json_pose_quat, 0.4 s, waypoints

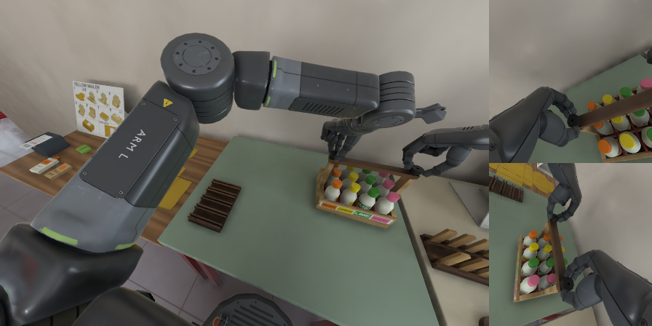R 543 -290 197, 0 0 -100, 58 82 0, 22, tips 15 28 124, 24 65 125, 6 66 125, -10 41 61, -21 40 55. L 540 -90 197, 0 0 -100, -97 -23 0, 22, tips 14 -29 125, 24 -65 125, 6 -66 125, -10 -41 60, -21 -40 54. Base. Camera 102 27 513, 67 27 -69, 35 -94 -2
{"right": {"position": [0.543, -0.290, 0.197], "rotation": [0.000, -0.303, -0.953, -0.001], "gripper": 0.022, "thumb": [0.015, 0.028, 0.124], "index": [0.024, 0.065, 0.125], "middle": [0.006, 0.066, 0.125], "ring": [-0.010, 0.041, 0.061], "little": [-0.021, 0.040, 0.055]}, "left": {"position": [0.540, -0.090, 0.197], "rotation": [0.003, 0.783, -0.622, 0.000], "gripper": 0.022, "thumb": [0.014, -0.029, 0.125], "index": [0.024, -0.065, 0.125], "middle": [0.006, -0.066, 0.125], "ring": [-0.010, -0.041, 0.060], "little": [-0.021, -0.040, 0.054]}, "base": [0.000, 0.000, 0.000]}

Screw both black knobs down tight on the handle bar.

{"right": {"position": [0.543, -0.289, 0.197], "rotation": [-0.001, -0.602, -0.798, 0.004], "gripper": 0.007, "thumb": [0.015, 0.034, 0.123], "index": [0.023, 0.062, 0.125], "middle": [0.006, 0.064, 0.125], "ring": [-0.010, 0.041, 0.060]}, "left": {"rotation": [0.004, 0.527, -0.850, 0.000], "gripper": 0.007, "thumb": [0.014, -0.036, 0.123], "index": [0.023, -0.062, 0.125], "middle": [0.006, -0.063, 0.125], "ring": [-0.010, -0.042, 0.059], "little": [-0.022, -0.041, 0.053]}}
